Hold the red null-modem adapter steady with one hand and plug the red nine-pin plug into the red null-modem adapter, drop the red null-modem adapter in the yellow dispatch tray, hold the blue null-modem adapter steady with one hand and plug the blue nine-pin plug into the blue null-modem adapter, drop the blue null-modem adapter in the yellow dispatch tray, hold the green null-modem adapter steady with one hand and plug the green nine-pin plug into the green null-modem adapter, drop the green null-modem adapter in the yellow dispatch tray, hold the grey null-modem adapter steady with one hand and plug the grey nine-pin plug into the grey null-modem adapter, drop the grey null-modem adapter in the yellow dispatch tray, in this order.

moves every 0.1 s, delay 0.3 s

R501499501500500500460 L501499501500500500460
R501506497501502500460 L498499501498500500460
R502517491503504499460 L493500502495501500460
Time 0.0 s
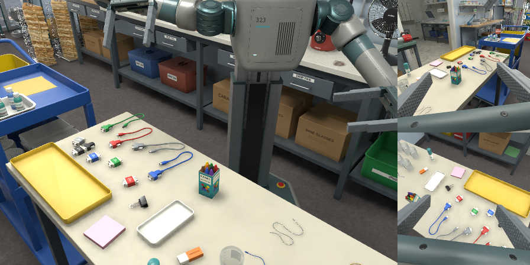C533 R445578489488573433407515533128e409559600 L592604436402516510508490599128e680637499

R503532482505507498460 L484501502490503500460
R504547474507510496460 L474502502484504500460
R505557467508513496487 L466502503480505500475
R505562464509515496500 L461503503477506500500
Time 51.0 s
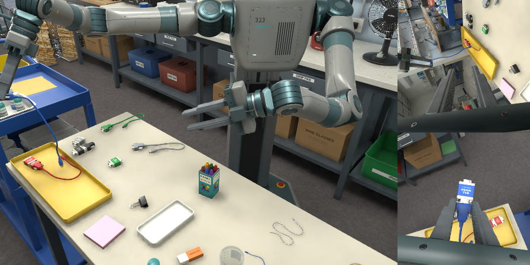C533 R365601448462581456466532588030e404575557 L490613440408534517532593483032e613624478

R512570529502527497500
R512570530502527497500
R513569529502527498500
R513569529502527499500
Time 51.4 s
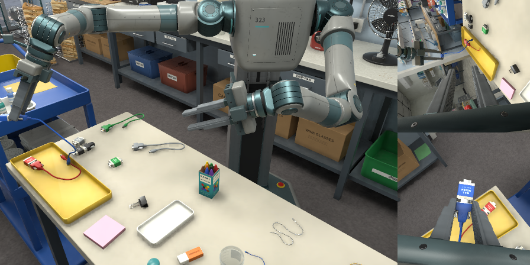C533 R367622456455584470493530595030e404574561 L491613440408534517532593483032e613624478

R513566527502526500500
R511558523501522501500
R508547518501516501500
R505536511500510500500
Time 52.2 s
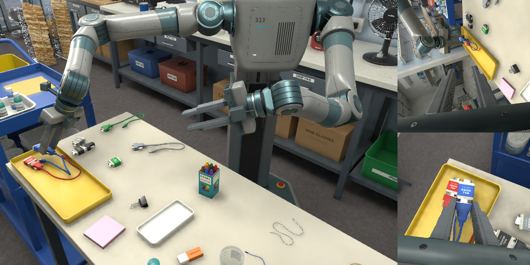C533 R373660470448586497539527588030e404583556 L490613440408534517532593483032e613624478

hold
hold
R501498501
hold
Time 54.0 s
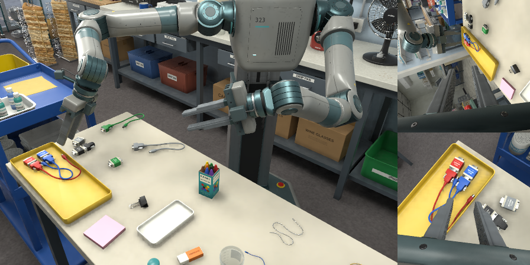C533 R392649470453588492517518597041e404579558 L490613440408534517532593483032e613624478

R546502500506475498500
R546503500506475498500
R546504499506475498500
R545505499505475499500
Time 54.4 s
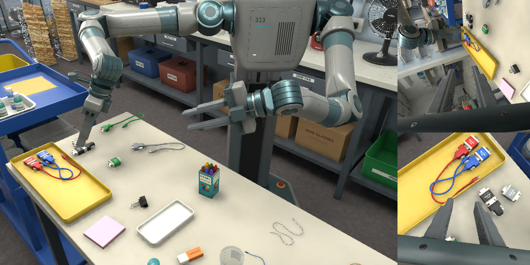C533 R405650470458590487491510599041e404579558 L490613440408534517532593483032e613624478

R542508499504475499500
R538513500504475500500
R533518500504475500500
R526521500503478500500
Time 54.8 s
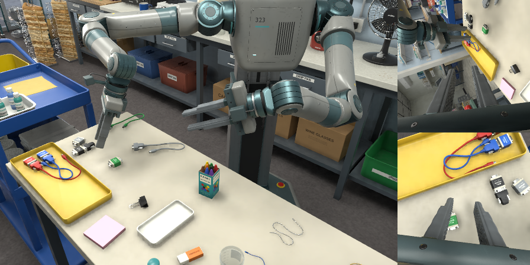C533 R419652469464592482466505594041e404581556 L490613440408534517532593483032e613624478

R519521500502482500500
R512515500501488500500
hold
hold
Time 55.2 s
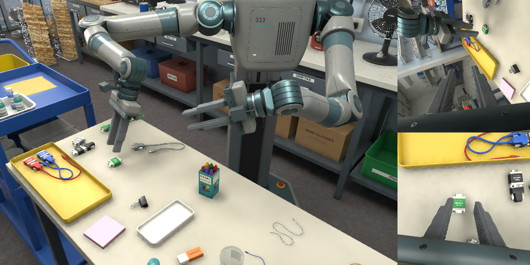C533 R430657469469592477442501582041e405584555 L490613440408534517532593483032e613624478

hold
hold
R498508499
R495517497500501500500e501506495
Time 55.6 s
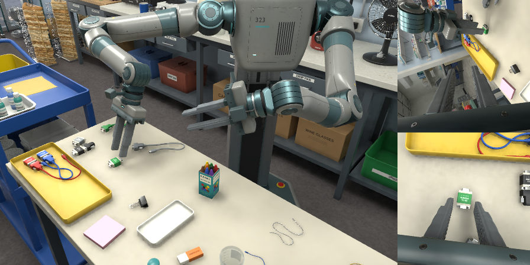C533 R432661468472593475434500575041e405585555 L490613440408534517532593483032e613624478

R495523497
R497521497
R499515500
R501508501
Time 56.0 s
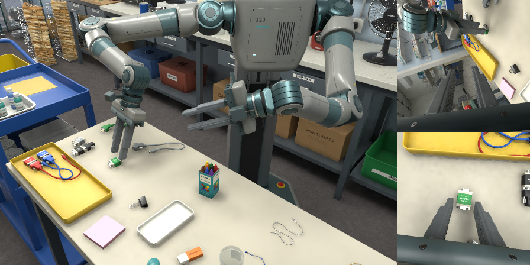C533 R431664468472593475434500576041e405585555 L490613440408534517532593483032e613624478

hold
hold
hold
R501499501500500500460
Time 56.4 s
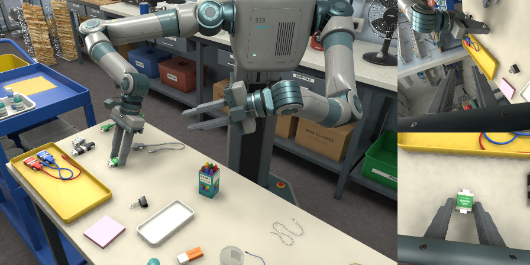C533 R431669467472593475435500576041e405587554 L490613440408534517532593483032e613624478

hold
R501498501
hold
hold
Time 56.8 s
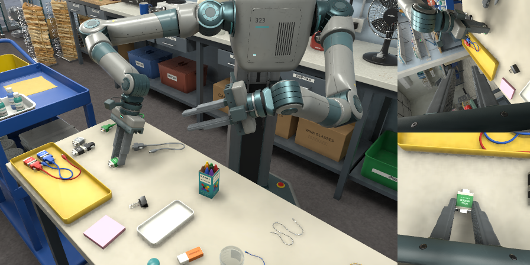C533 R431669467472593475435500576030e405587554 L490613440408534517532593483032e613624478

hold
R502484501500496499500
R502470500500492498500
R503457500500485496500
R505451499500480494500
R508451497499476493500
R513453495498475493500
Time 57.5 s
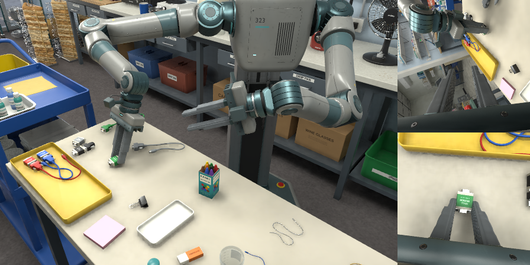C533 R431666467473593475433500574030e405585555 L490613440408534517532593483032e613624478

R519456492497474494500
R525460490496474494500
R531464487495474494500
R535467485494474495500
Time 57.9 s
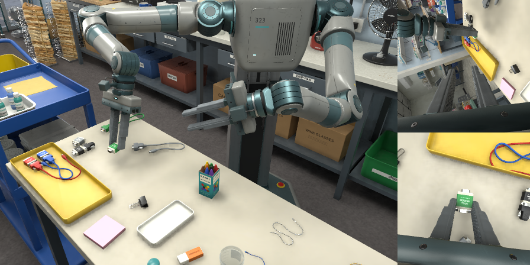C533 R433652466485594470418505557030e404575561 L490613440408534517532593483032e613624478

R539469483494474495500
R542471482493474495500
R544472481492474495500
R545473480491474496500
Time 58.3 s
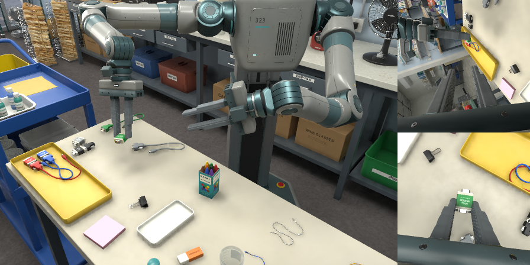C533 R441641463500593464406512532030e404572564 L490613440408534517532593483032e613624478

R546473480490474496500
R546473480490475496500
R546473481489475496500
R546474481488476497500
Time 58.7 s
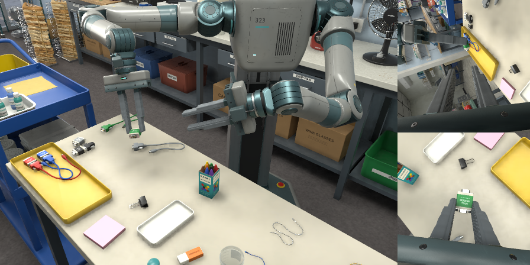C533 R453632457515590459402518504030e404576560 L490613440408534517532593483032e613624478

R543475484487476497500
R540479487486477497500
R533483490487480497500
R526486494489484498500
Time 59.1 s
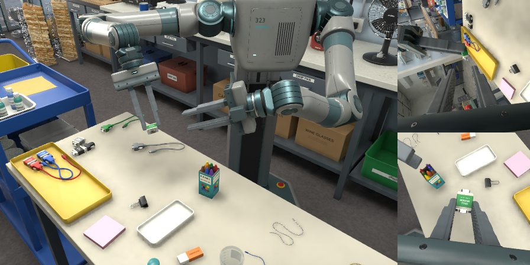C533 R467625450530584455405521476030e405581553 L490613440408534517532593483032e613624478

R517491497492489498500
R510495499496494499500
hold
hold
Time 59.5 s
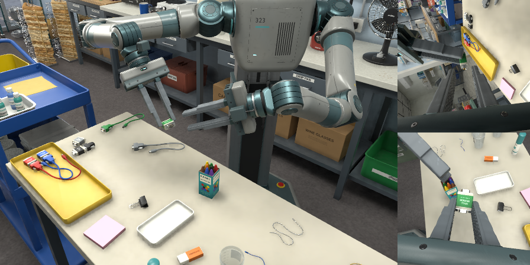C533 R478619446542577452414519453030e406584549 L490613440408534517532593483032e613624478

hold
hold
L492502504500503500500
L483505506501505500500
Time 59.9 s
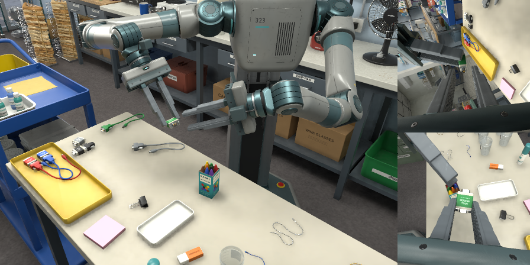C533 R480618446546575452416518448030e406585549 L490613440408534517532593483032e613624478

L477507508501506500500
L476507507
L478507507501503500500
L481506506
L487504505
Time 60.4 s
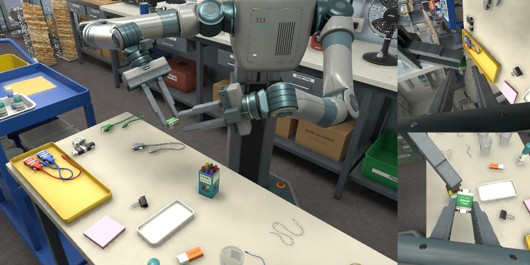C533 R480618446545575452416518448030e406585549 L487615441408534521531594483032e609623478

hold
hold
L500499502
L501499502500499500468
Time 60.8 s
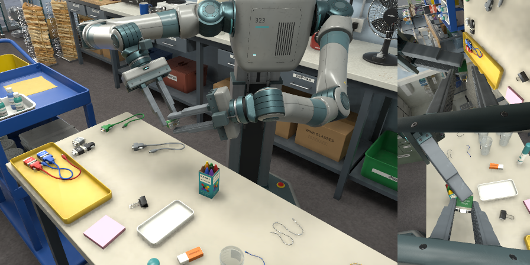C533 R480618446545575452416518448030e406585549 L480617442409534523530594483032e603621479

hold
hold
L501498501
hold
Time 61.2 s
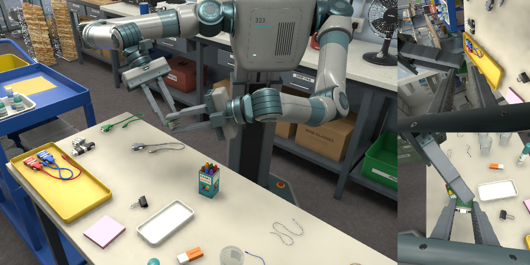C533 R480618446546575452416518448030e406585549 L479617443409534523531594483018e602622479

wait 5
R501499501500500500515
R501499501500500500511
hold
hold
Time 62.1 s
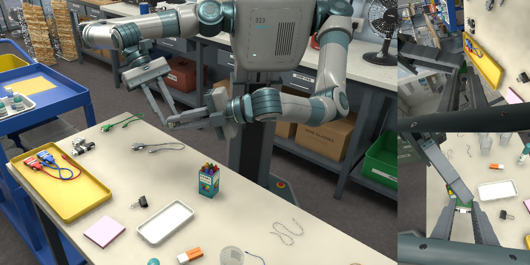C533 R480618446546575452416518448030e406585549 L479617443409534523531594483015e603622479

R498501508
R491505520
R478511529502503501500 L501498502
R463516532505508502500
